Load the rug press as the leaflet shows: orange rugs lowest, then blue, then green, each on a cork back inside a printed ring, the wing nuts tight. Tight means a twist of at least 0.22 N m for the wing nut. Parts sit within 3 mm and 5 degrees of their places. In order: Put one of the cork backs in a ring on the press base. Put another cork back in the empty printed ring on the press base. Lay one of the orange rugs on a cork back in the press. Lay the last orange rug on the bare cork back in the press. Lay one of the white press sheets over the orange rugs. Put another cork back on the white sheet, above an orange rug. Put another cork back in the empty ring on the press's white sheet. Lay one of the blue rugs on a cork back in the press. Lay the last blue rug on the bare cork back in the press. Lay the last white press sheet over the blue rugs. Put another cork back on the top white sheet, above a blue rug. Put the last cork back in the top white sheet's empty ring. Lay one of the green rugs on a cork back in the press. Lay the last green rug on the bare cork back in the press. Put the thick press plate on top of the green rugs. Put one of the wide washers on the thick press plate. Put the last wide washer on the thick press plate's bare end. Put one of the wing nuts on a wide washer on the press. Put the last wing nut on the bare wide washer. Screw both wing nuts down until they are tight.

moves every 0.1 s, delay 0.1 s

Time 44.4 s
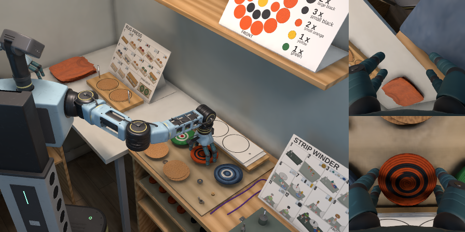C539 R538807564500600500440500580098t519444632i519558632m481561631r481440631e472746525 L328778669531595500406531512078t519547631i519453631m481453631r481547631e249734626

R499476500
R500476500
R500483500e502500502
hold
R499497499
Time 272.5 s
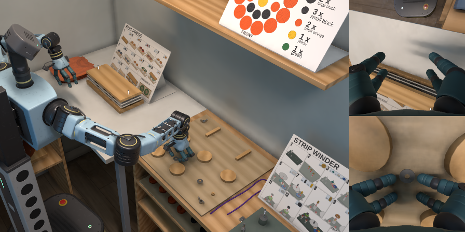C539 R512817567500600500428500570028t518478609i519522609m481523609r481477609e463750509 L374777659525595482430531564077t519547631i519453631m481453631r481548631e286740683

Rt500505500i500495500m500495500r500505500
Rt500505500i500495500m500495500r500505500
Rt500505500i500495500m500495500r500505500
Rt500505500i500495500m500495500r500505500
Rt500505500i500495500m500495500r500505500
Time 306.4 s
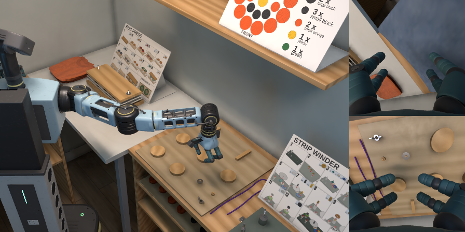C539 R538782531500600501448500586033t519475609i519525609m481524609r481475609e462735535 L306778665531595504405531499077t519547631i519453631m481453631r481547631e233740612

hold
R500502501
R499513500
R499527499
R499544499
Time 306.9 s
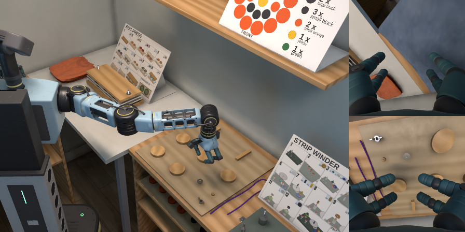C539 R538784531500600501448500586033t519475609i519525609m481524609r481475609e462737534 L306778665531595504405531499077t519547631i519453631m481453631r481548631e233740613

R499555500499500500500
R499554501
R499544501
R499526500
hold
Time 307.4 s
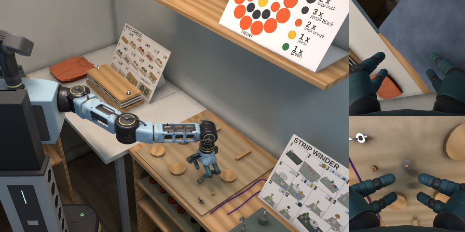C539 R538805531500600500448500586033t519475609i519525609m481524609r481475609e462747534 L306778665531595504405531499077t519547631i519453631m481453631r481547631e233740613

hold
hold
R499507499
R499516499
R499521499
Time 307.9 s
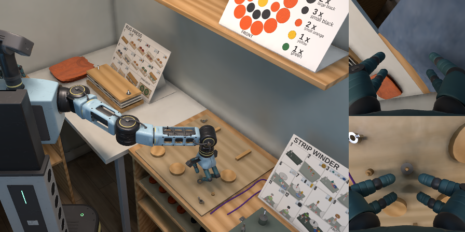C539 R538809531500600500448500586033t519475609i519525609m481524609r481475609e462748534 L306778665531595504405531499077t519547631i519453631m481453631r481548631e233740613

R498520499
R499513499
hold
hold
R499499500
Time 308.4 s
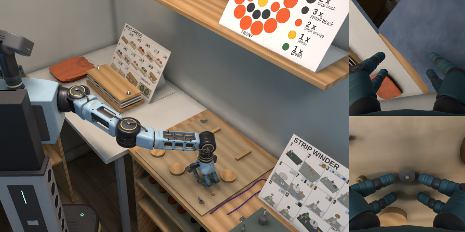C539 R538815531500600500448500586033t519475609i519525609m481524609r481475609e462751535 L306778665531595504405531499077t519547631i519453631m481453631r481547631e233740613

Rt500505500i500495500m500495500r500505500
hold
Rt500505500i500495500m500495500r500505500
Rt500505500i500495500m500495500r500505500
Rt500505500i500495500m500495500r500505500
Rt500505500i500495500m500495500r500505500
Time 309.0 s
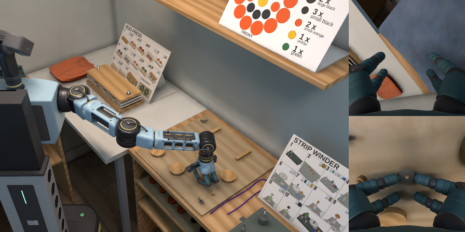C539 R538815531500600500448500586019t519483609i519518609m481518609r481482609e462751535 L306778665531595504405531499077t519547631i519453631m481453631r481547631e233740613

Rt500505500i500495500m500495500r500505500
Rt500500499i500501500m500495500r500505500
Rt500499500i500501500m500495500r500505500
Rm500495500r500505500
Rm500495500r500505500
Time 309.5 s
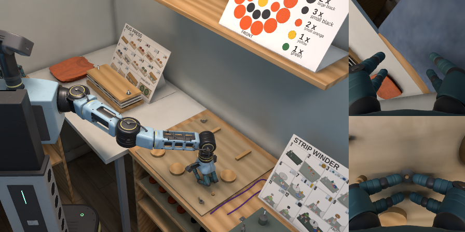C539 R538815531500600500448500586015t519485609i519516609m481511609r481488609e462751535 L306778665531595504405531499077t519547631i519453631m481453631r481548631e233740613

Rm500495500r500505500
Rm500495500r500505500
Rt500502499i500498499m500499499r500501499
Rt500504498i500495498m500497497r500503497
hold
R499499499
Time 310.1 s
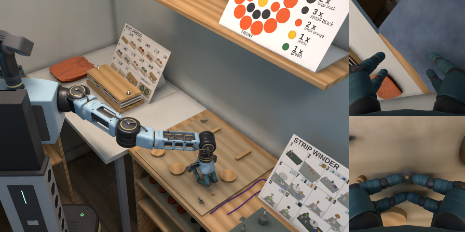C539 R538815531500600500448500586014t519486609i519516609m481506608r481493609e462751535 L306778665531595504405531499077t519547631i519453631m481453631r481548631e233740613

R499495499
R499491499
R499486500i500495497
R499483500
R499481500
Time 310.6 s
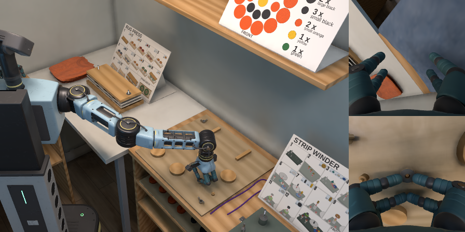C539 R538812531500600500448500586014t519486609i519516609m481506608r481494608e461749534 L306778665531595504405531499077t519547631i519453631m481453631r481548631e233740613

R499481500
R499487500
hold
hold
hold
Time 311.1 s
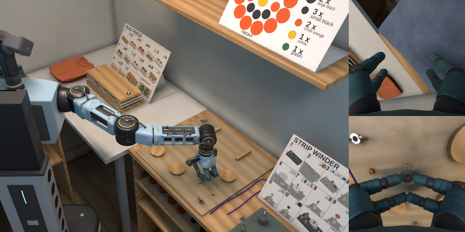C539 R538806531500600500448500586014t519486609i519516609m481506608r481494608e461747534 L306778665531595504405531499077t519547631i519453631m481453631r481547631e233740613

R499498499
R499496499
R499492500
R499487500
R499480502
R499474504
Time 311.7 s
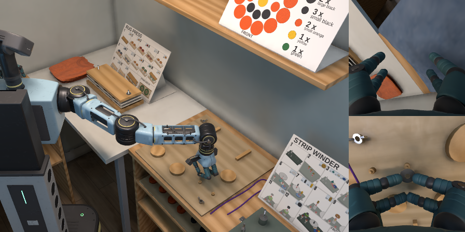C539 R538803531500600500448500586014t519486609i519516609m481506608r481494608e461745533 L306778665531595504405531499077t519547631i519453631m481453631r481547631e233740613

R498468509500502500500
R496464515500503500500
R495464524500505500500e499480499
R493467532500507500500
R490474540501509501500
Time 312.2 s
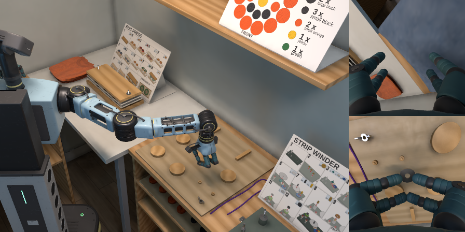C539 R537789537500600499452501588014t519486609i519516609m481506608r481494608e460738533 L306778665531595504405531499077t519547631i519453631m481453631r481547631e233740613

R488481547501511501500
R485488552501511501500
R482493555501512500500
R478497555501512500500
R475498555501512500500
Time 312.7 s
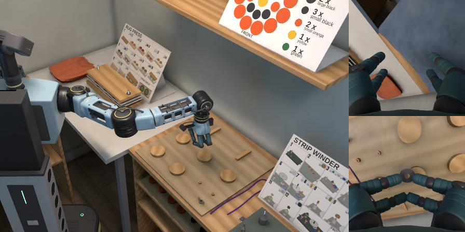C539 R531782559500600499467501594013t519486608i519516609m481506608r481494608e460736532 L306778665531595504405531499077t519547631i519453631m481453631r481547631e233740613

R472499553501513501500
R470499551501513501500
R467500549501515501500
R465500548501515500500
R462500548501516500500
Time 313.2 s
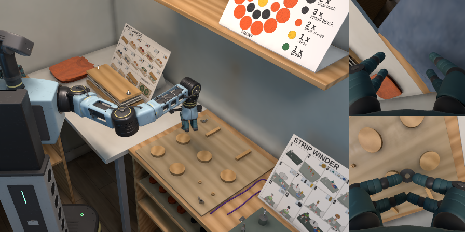C539 R519782581500600499486501599013t519486608i519516609m481506608r481494608e460735533 L306778665531595504405531499077t519547631i519453631m481453631r481547631e233740613

R461499547501516501500
R459499547501516501500
R458499546501515501500
R458500546501514501500
R458500546501514501500e513502518
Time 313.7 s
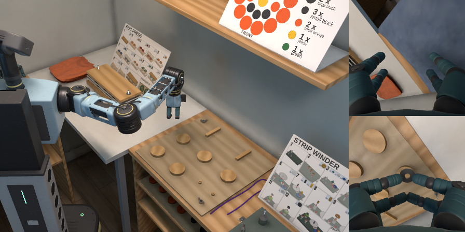C539 R502782602500600499510501600013t519486608i519516609m481506608r481494608e463734537 L306778665531595504405531499077t519547631i519453631m481453631r481547631e233740613

R458500546501514501500t500502499i500494496e515502523
R457499547501514500500e516503526
R457499547501514500500e517503531
R457499547501514501500
R458499546501514501500
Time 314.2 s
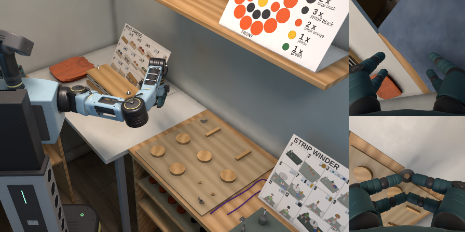C539 R484782622501600499530501595013t519486609i519515608m481506608r481494608e471735549 L306778665531595504405531499077t519547631i519453631m481453631r481547631e233740613

R457499546501514501500
R457499546501514500500
R457499546501514500500
R458499546501514500500
R458500546501514500500
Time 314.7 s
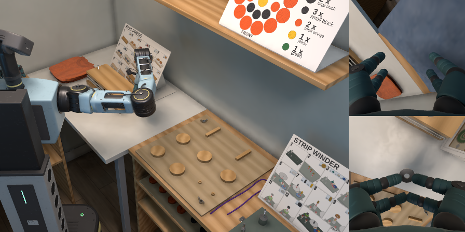C539 R466782642500600499550501587013t519485609i519515608m481506608r481494608e476737570 L306778665531595504405531499077t519547631i519453631m481453631r481548631e233740613

R458499546501514501500
R457499546501514501500
R457499546501514500500
R457499546501514500500
R458499546501514500500
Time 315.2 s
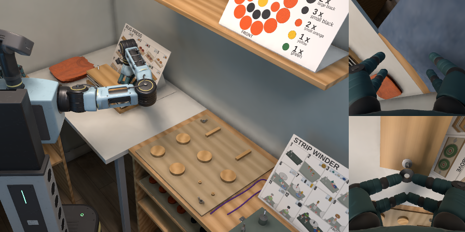C539 R450782661499600499565501576013t519485609i519515608m481506608r481494608e476743591 L306778665531595504405531499077t519547631i519453631m481453631r481548631e233740612

R458499545502514500500i500496497e477509555
R458499545502514499500e473504553
R458499545501514499500
R458499546501514499500
R458499546501514500500
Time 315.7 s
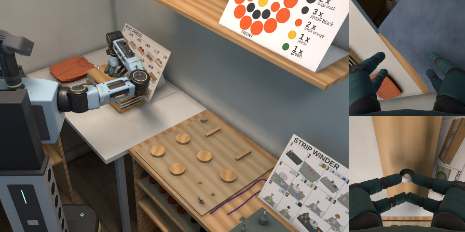C539 R430782683499600498581501558013t519485609i519515608m481506608r481494608e462747620 L306778665531595504405531499077t519547631i519453631m481453631r481547631e233740612

R459500545502514500500
R460500544502514500500
R462502541502513499500
R464504539502512499500
R468508535502511499500
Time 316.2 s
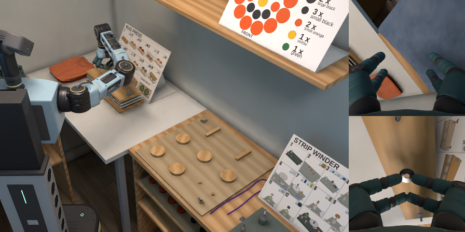C539 R413782703499600498592501540013t519485609i519515608m481506608r481494608e442746637 L305778665531595504405531499077t519547631i519453631m481453631r481547631e233740612

R473511530502509500500
R480513524502507500500
R485513517502505500500
R491512512
R495510507i500497499
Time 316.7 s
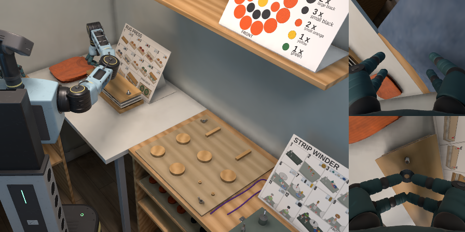C539 R402788714499600499596501529012t519486609i519514608m481506608r481494608e427745643 L305778665531595504405531499077t519547631i519453631m481453631r481547631e233740612

R498507504
R499504501
hold
hold
R501500499
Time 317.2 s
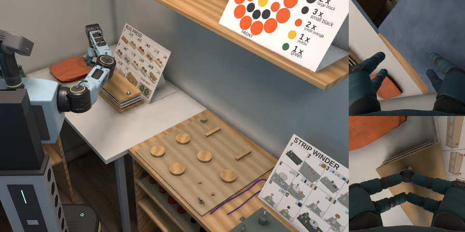C539 R401790716499600500596501529012t519486609i519515608m481506608r481494608e425746644 L305778665531595504405531499077t519547631i519453631m481453631r481548631e233740612

hold
R501500498500501500500
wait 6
R501499498
hold
hold
hold
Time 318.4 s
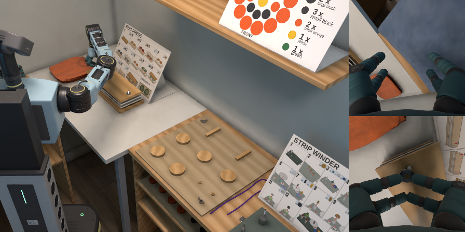C539 R401790716499600500596501528012t519486609i519515608m481506608r481494608e426746644 L305778665531595504405531499077t519547631i519453631m481453631r481547631e233740612

R502500500497500500500
R503500501495500499500
R502501501494500499500
R501502500
hold
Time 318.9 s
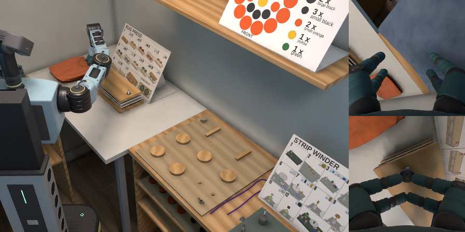C539 R402791717500600494596502528012t519486609i519515608m481506608r481494608e419744645 L305778665531595504405531499077t519547631i519453631m481453631r481548631e233740612

hold
R501499498500500500500
hold
hold
hold
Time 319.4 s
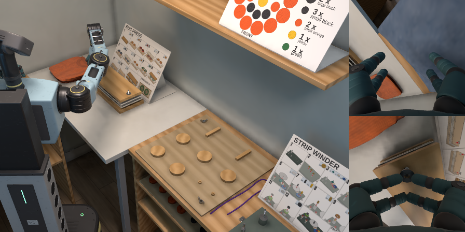C539 R402791717500600493596502528012t519486609i519515608m481506608r481494608e418744645 L305778665531595504405531499077t519547631i519453631m481453631r481548631e233740612

R501501498
R501502497
R501504497
hold
R501502498
hold
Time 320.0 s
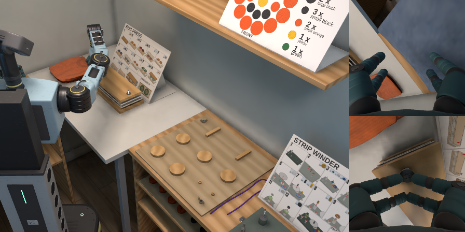C539 R402792717500600493596502528012t519486609i519515608m481506608r481494608e418744645 L305778665531595504405531499077t519547631i519453631m481453631r481548631e233740612

hold
R500500498
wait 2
R500504498
R500508498
R501512498
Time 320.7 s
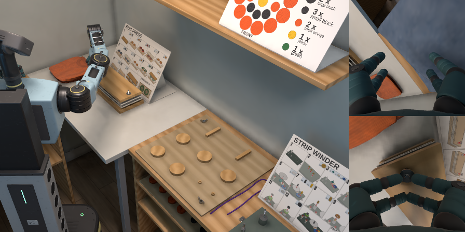C539 R402793717500600493596502528012t519486609i519515608m481506608r481494608e418745645 L305778665531595504405531499077t519547631i519453631m481453631r481547631e233740612

R501512498i500498499m500498499
Rt500501500i500499500m500499500r500501500
R500503498t500499500i500501500m500501500r500499500
Rt500496500i500503500m500503500r500497500
Rt500494500i500506500m500505500r500495500
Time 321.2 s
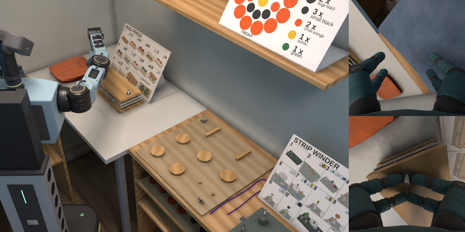C539 R402797717500600493596502528013t519486609i519515609m481507608r481493609e418747645 L305778665531595504405531499077t519547631i519453631m481453631r481548631e233740612

Rt500490501i500510502m500517501r500484501
Ri500508501r500485501
Rt500495500
Rr500494500
Rr500497500
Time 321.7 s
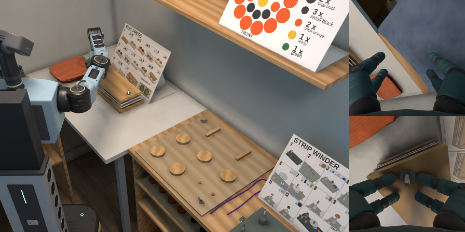C539 R402797717500600493596502528032t519476609i519524610m481523610r481477610e418747645 L305778665531595504405531499077t519547631i519453631m481453631r481547631e233740612

R501498498
R501492498
R501486498
R500481497
R500481497
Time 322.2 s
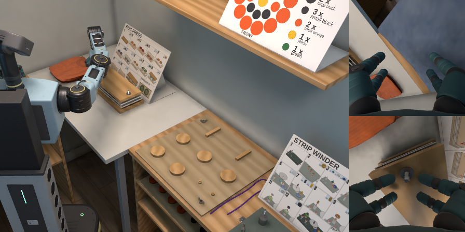C539 R402793717500600494596502528033t519475609i519525610m481524610r481475610e418745645 L305778665531595504405531499077t519547631i519453631m481453631r481547631e233740612

R500487497
R501493498
hold
hold
hold
Rm500501500
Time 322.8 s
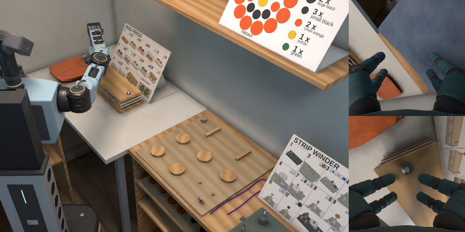C539 R402790717500600493596502528033t519475609i519525610m481524610r481475610e418743645 L305778665531595504405531499077t519547631i519453631m481453631r481547631e233740612

Rt500495507i500505507m500505507r500495507
Rt500483517i500518517m500518517r500482517
Rt500470521i500532521m500532521r500468521
Rt500466515i500532516m500532516r500468516
Rt500477507i500527507m500527507r500473507
hold
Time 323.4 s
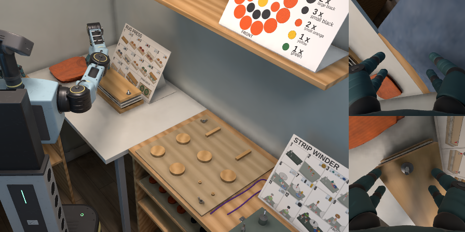C539 R402790717500600493596502528104t518439632i519559632m481559631r481441632e418743645 L305778665531595504405531499077t519547631i519453631m481453631r481547631e233740612

Rt500495500
Rt500497499
R501498497
R504488495
R511479490500501500500t500506500i500494500m500494500r500506500
R528478477500506500500t500512500i500488500m500488500r500512500e547499489
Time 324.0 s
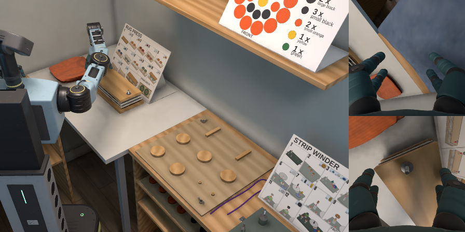C539 R403788716500600493596501528112t518434631i519566631m481566631r481434631e420743645 L305778665531595504405531499077t519547631i519453631m481453631r481547631e233740612

R546483463501512500500t500512500e571507477
R560492452501516500500t500511499i500490499m500489499r500511499e581511466
R566497448500517500500t500511500i500490500m500489500r500511500e575510457
R567499447499517500500t500512500i500489500m500489500r500511500e564508454
R567500447499518499500t500512500i500488500m500488500r500512500e557505448
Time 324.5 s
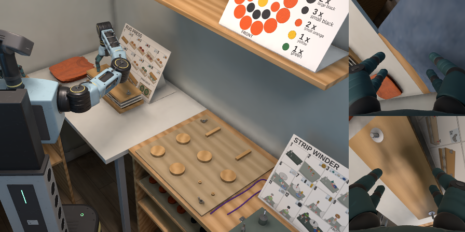C539 R421783702500600496599501512086t518450631i519552631m481551631r481449631e447746634 L306778665531595504405531499077t519547631i519453631m481453631r481547631e233740612

R567499447499517499500t500512500i500489500m500489500r500511500
R568500448500517499500t500512500i500489500m500489500r500511500
R569500449500517500500t500512500i500489500m500488500r500511500
R570500450500517500500t500512500i500488500m500488500r500512500
R570499451499517500500t500505500i500488500m500488500r500512500
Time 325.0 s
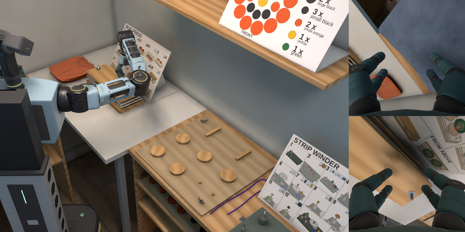C539 R450783680500600497599500487052t518468631i519537631m481536631r481464631e469746610 L306778665531595504405531499077t519547631i519453631m481453631r481547631e233740612

R571499452499518499500t500505500i500493500m500495500r500505500
R571499454500518499500i500494500m500494500r500506500
R572499456500518499500t500503499i500496499m500496499r500504499
R572499456500517499500t500506499i500491498m500491498r500510498
R572499457501517499500t500501500i500498500m500499500r500502500
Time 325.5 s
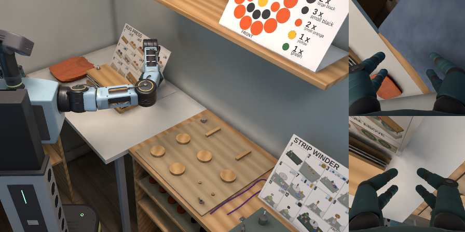C539 R481783660499600498592500461032t518477631i519525631m481524631r481475631e476742586 L306778665531595504405531499077t519547631i519453631m481453631r481548631e233740612

R572499457501517499500t500499500
R572499458501517499500
R572499458500517499500t500498500
R572500458500518499500r500499500
R572503459501519498500
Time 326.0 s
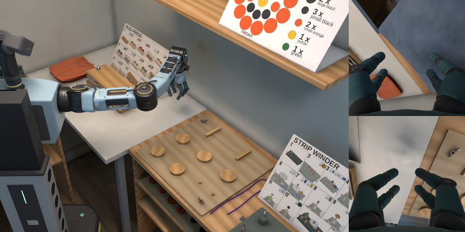C539 R516783640498600499578501437029t518477631i519523631m481523631r481478631e477739576 L306778665531595504405531499077t519547631i519453631m481453631r481547631e233740612

R568511460501519498500
R553531468500513498500
R535550478
R518553489499502498500
R507543495
